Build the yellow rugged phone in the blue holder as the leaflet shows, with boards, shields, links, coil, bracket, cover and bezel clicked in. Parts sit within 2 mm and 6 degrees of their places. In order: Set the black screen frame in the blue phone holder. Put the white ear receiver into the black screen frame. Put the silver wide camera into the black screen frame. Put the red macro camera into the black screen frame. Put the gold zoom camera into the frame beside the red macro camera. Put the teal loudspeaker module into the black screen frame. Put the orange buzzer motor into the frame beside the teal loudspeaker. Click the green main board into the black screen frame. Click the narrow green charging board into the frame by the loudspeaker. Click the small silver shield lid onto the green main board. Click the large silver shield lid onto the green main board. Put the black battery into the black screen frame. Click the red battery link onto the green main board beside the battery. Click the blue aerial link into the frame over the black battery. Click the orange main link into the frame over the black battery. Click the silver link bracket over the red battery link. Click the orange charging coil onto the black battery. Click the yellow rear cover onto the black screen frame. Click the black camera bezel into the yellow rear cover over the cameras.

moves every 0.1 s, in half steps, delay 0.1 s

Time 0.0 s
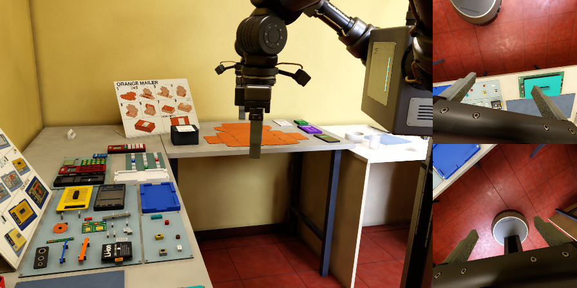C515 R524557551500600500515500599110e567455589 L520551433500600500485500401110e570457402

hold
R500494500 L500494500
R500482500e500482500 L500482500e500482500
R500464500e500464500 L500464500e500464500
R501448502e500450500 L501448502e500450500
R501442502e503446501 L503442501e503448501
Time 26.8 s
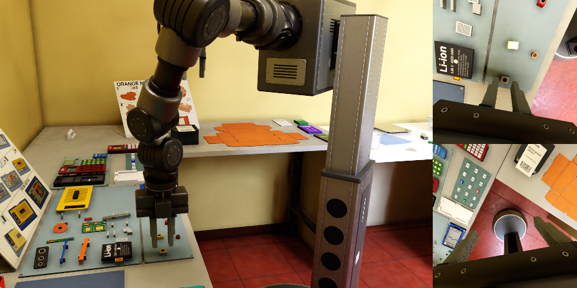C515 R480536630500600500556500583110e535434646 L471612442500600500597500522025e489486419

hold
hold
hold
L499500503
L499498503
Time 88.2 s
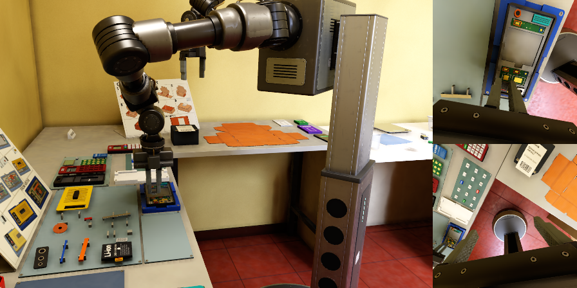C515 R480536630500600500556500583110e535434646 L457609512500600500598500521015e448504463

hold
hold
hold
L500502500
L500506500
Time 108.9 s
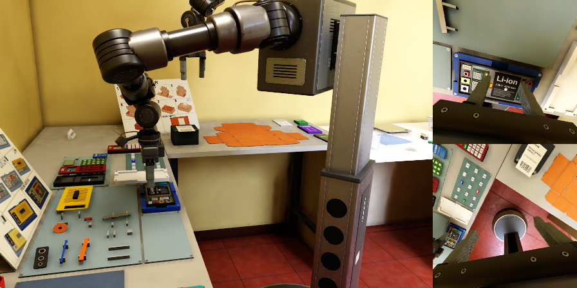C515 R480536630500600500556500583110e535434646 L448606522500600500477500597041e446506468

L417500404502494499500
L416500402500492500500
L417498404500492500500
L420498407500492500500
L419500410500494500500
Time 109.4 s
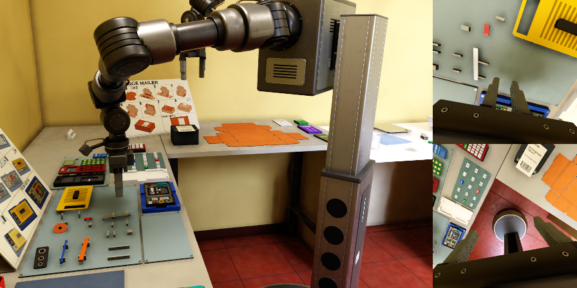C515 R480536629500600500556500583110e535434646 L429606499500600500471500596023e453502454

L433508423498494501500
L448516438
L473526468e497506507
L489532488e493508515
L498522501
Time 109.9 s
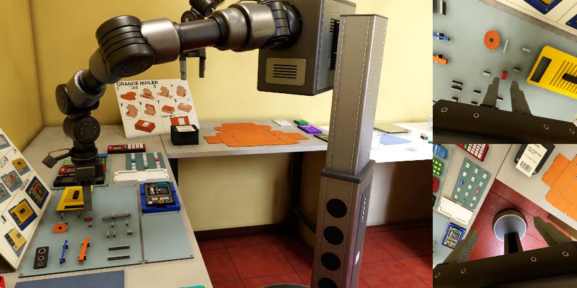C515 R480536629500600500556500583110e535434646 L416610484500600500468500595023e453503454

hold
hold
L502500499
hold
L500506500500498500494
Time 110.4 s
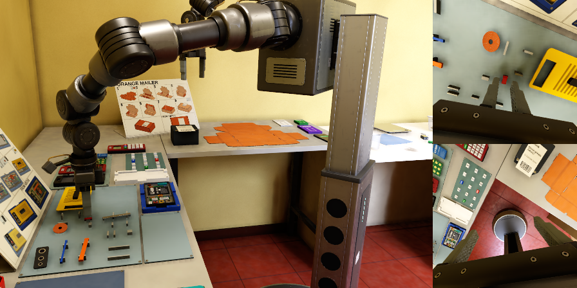C515 R480536629500600500556500583110e535434646 L416612484500600499468501595023e453503454

L500516500500496500500
L500522500
L500518500
L500512500
hold
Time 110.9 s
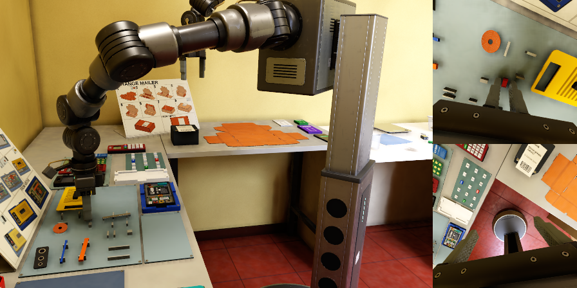C515 R480536630500600500556500583110e535434646 L416616484500600499466501594017e452506456

hold
hold
L500498500501500502483
hold
L500500500
hold
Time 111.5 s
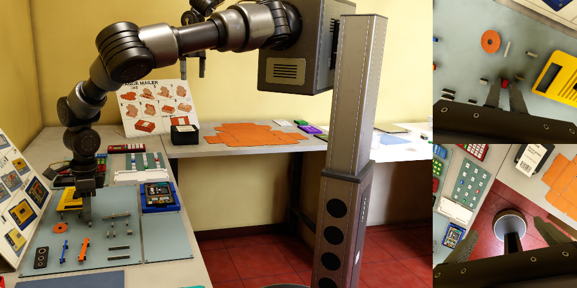C515 R480536630500600500556500583110e535434646 L416616484499600500466500594010e452505455

hold
hold
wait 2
L503476501
L508454504500506500500
L530444523500532500500
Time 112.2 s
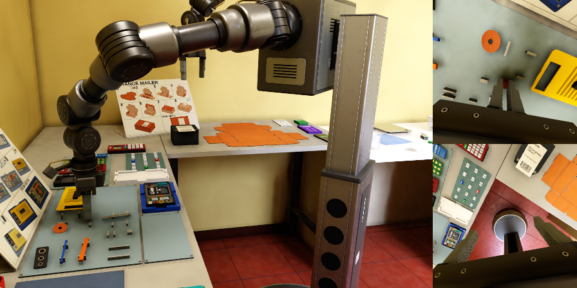C515 R480536630500600500556500583110e535434646 L416612484499600500467500594009e453503453

L560456546499564498500
L584474566499592498500
L596490577499606498500
L600500579502610499500
L602502578502610499500e481502532
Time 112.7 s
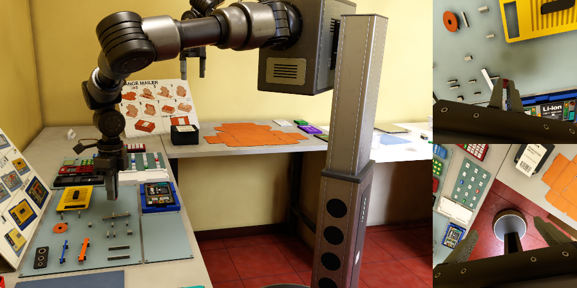C515 R480536630500600500556500583110e535434646 L435606499499600500539501592009e453501453

L602500578502610499500e476506543
L599500578500610500500
L590504567500596500500
L574510556499580498500
L546522536501550497500
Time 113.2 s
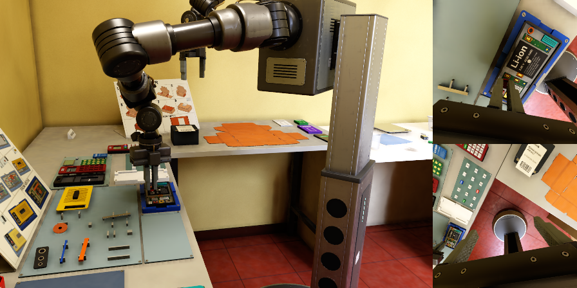C515 R480536630500600500556500583110e535434646 L457607516499600500595501532009e447505465

L521532517502524499500
L507526503
L502510499500500500500
hold
hold
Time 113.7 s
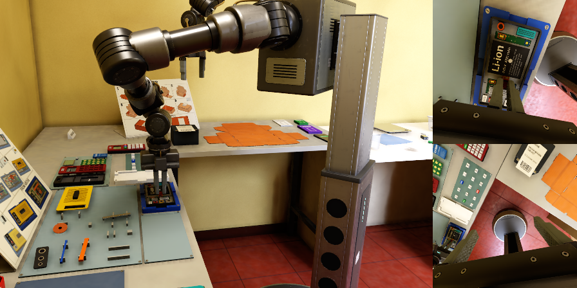C515 R480536629500600500556500583110e535434646 L460611518500600501598500521009e446508468

hold
L500504500
L500506500
L500508500
L500506500
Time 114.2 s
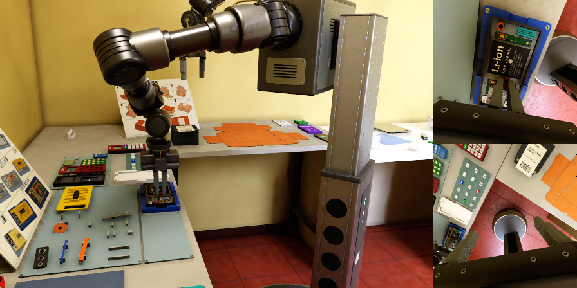C515 R480536629500600500556500583110e535434646 L460612519500600500598500522009e446509469

L500506500
L500502500500500500510
L500502500500500500504
hold
hold
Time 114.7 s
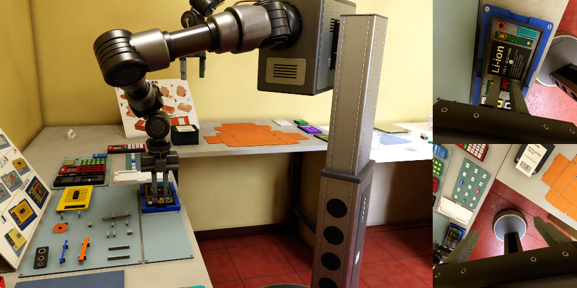C515 R480536630500600500556500583110e535434646 L460613518500600500598500522015e446509469

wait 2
L501498502
L500494500
L500492500
L500492500
hold
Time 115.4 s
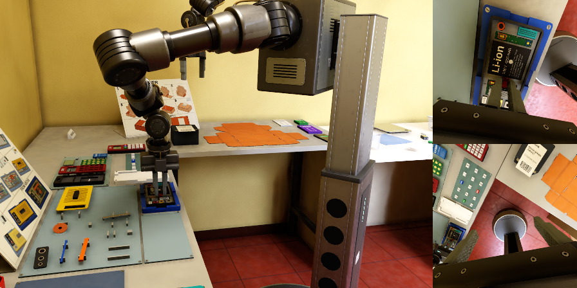C515 R480536630500600500556500583110e535434646 L460612519500600500598500522013e446509469

hold
L500500500498500501487
hold
hold
L502500499
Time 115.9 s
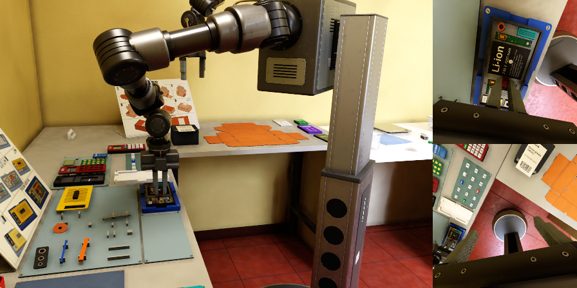C515 R480536630500600500556500583110e535434646 L460612519500600500598500522000e446509469

hold
L502506499
L500512500
L500514500
L500514500
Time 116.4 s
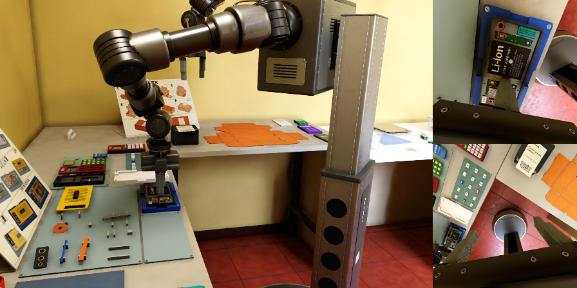C515 R480536630500600500556500583110e535434646 L460613518500600500598500522000e446509469

hold
hold
hold
L499490498
L494468492502500499528e500472486
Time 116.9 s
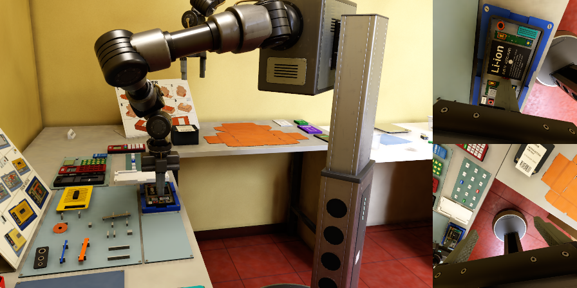C515 R480536630500600500556500583110e535434646 L460613518499600500598501522000e446509469

L476458461
L458464424
L444480393
L435492384500498500500
L430500380
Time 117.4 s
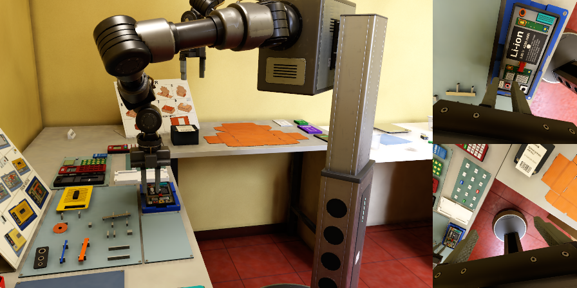C515 R480536630500600500556500583110e535434646 L452606503500600500598500522028e454500451

L429502382
L433500384
L432498382
L433498381
L430500380500498500500
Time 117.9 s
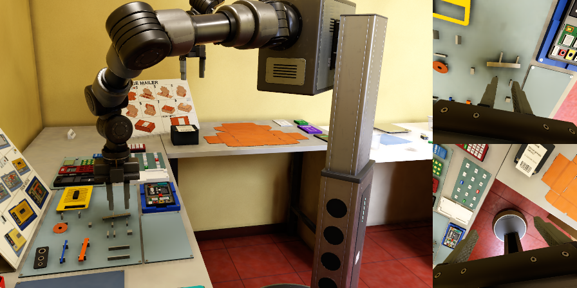C515 R480536630500600500556500583110e535434646 L435606474500600500597500522028e465496437

L432500382
L433500384
L438502395
L447506412e484506518
L466518443
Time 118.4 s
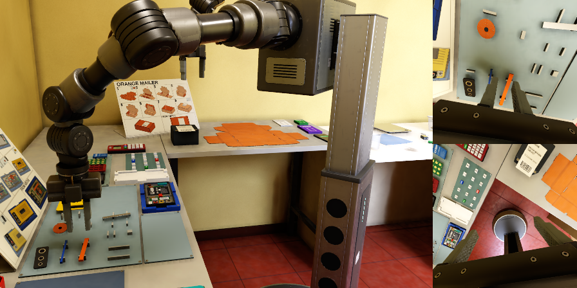C515 R480536629500600500556500583110e535434646 L419606446501600501597499523028e465497437

L482526471
L496522491
hold
hold
hold
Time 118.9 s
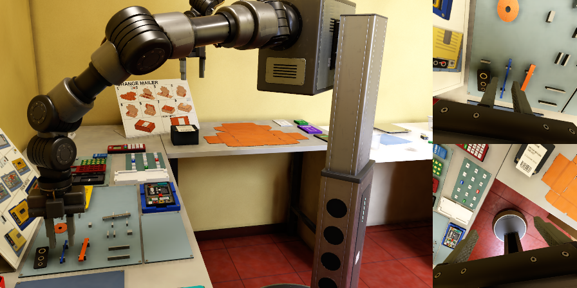C515 R480536630500600500556500583110e535434646 L416610440500600500597499523028e463499440

L501500502
L501502502498498501485
L501510502
L502518499500500500500
L502518499
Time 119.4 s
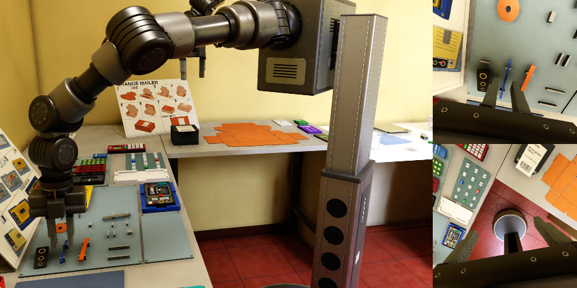C515 R480536630500600500556500583110e535434646 L416611441500600500597500524013e462500440

L500512500
L499506503
hold
hold
L500500500500500500487
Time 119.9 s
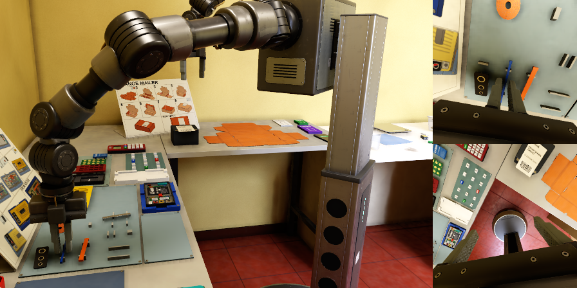C515 R480536630500600500556500583110e535434646 L416614441500600500597500523013e462501441

hold
hold
hold
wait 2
L502476503
L508456512
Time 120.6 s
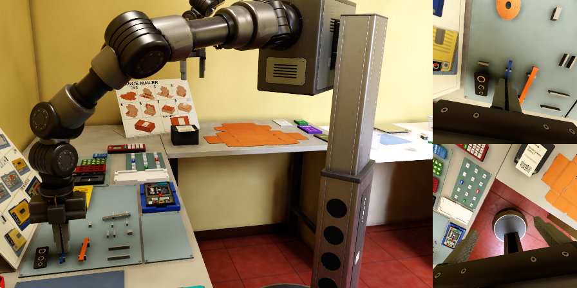C515 R480536630500600500556500583110e535434646 L416613441500600500597500523003e462500441

L526454545
L547470579
L558484606
L562494615
L562500620
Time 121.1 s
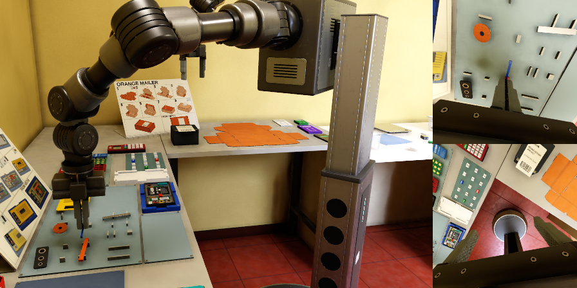C515 R480536630500600500556500583110e535434646 L426606459500600500597500523003e466496436

L564502621500502500500
L567500619e471506532
L567500619e463508542
L564500619e455510555
L564500619
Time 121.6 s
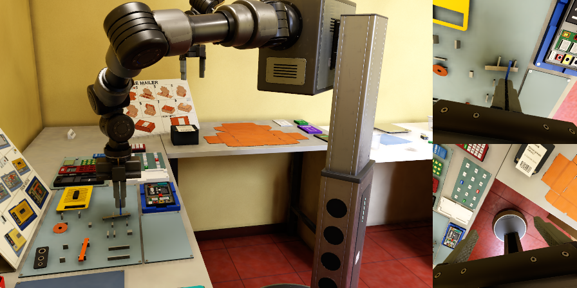C515 R480536629500600500556500583110e535434646 L441606489499600500597501523003e459498444

L564500619
L565500620
L566500617502502499500
L563500614
L557506601
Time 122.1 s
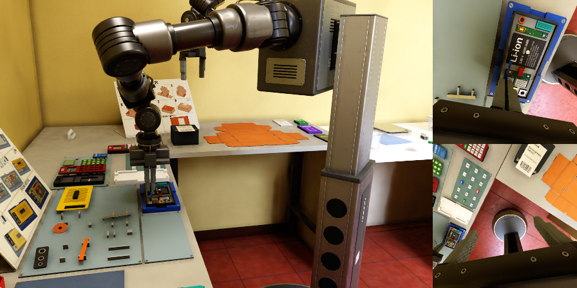C515 R480536629500600500556500583110e535434646 L457606517500600500598500522003e446504466

L544512582e472522597
L527522550e486522565
L513530523
L504524502500500500500
hold
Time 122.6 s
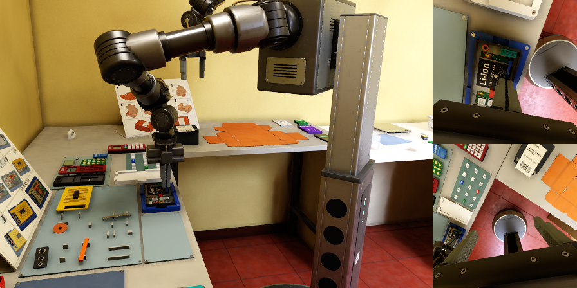C515 R480536630500600500556500583110e535434646 L463611529500600500598500522003e443510480

hold
hold
hold
L498502501
L500506500
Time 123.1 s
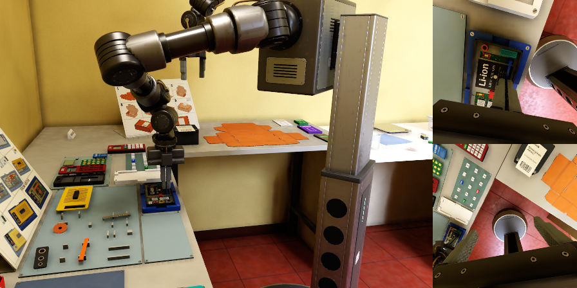C515 R480536630500600500556500583110e535434646 L463611529500600500598500522003e443510480

L500508500
L500508500
hold
L500502500500502500510
L500500500500502500505
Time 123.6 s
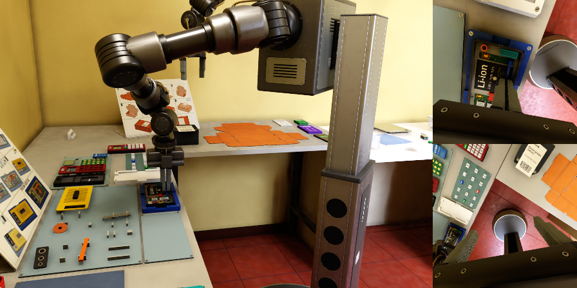C515 R480536630500600500556500583110e535434646 L463613529500600500598500521003e443511480

hold
L503496501
L503492501
L503492501500500500494
hold
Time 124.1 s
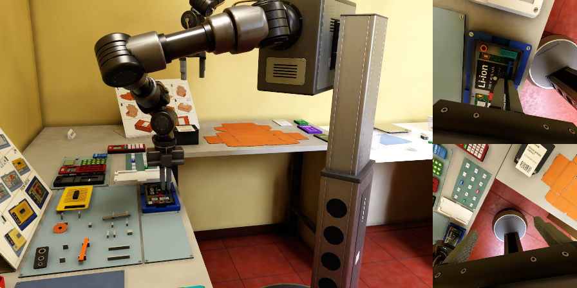C515 R480536630500600500556500583110e535434646 L463612529500600500598500521000e443511480

hold
hold
L500502500
L500508500
L500514500
L500514500
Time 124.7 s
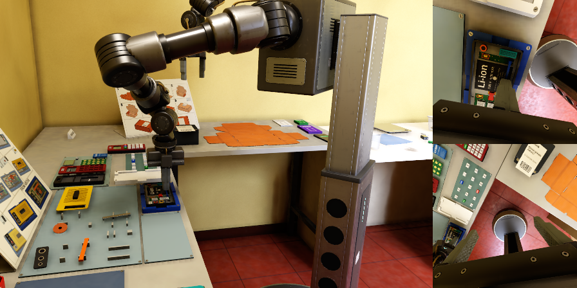C515 R480536630500600500556500583110e535434646 L463613529500600500598500521000e443511480

L500514500
hold
hold
L499490496
L495466489500500500528
L478458454
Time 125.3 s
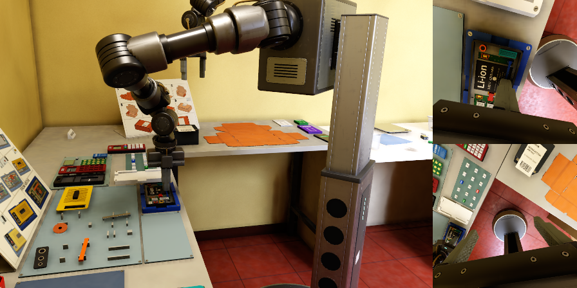C515 R480536630500600500556500583110e535434646 L463612528500600500598500521000e443510479

L464466416
L452482383
L448492374500502500500e550460378
L441498368
L442500373500502500500
